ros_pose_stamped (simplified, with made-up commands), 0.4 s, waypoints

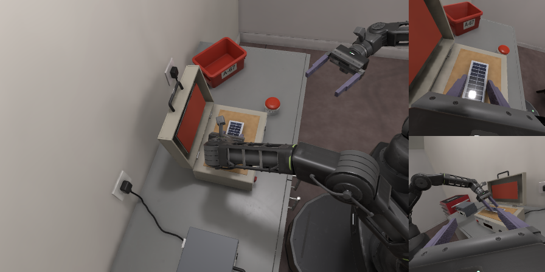R 370 -302 1082, 53 84 -12, 83 -54 -8, 110. L 625 -93 952, 4 -64 -77, -100 -7 0, 55. Camera 454 381 1865, 26 -42 -87, -94 -33 -12
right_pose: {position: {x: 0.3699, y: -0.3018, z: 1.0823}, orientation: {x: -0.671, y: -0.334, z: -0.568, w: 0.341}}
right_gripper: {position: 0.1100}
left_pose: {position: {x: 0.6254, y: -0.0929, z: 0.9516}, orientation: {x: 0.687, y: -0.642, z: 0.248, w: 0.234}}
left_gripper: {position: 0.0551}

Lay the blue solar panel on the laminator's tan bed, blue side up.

right_pose: {position: {x: 0.3697, y: -0.3018, z: 1.0824}, orientation: {x: -0.670, y: -0.335, z: -0.568, w: 0.341}}
left_pose: {position: {x: 0.6267, y: -0.0958, z: 0.9511}, orientation: {x: 0.685, y: -0.643, z: 0.250, w: 0.235}}
left_gripper: {position: 0.0458}
